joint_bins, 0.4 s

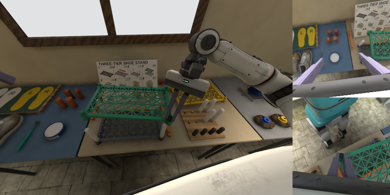R joints 69 54 -55 119 110 -101 -67, 323 -167 254, -26 31 -91, 71 70 3, 15. L joints -16 117 38 103 112 -78 19, 479 368 419, 41 -7 -91, -18 -98 0, 128. Torso joints 396. Base. Head -15 47. Camera 147 -20 585, 66 -18 -73, -26 -97 0

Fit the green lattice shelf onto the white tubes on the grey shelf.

119 115 118 115 111 127 101 0 128 128 128 128 128 128 128 255 128 128 128 128 128 128
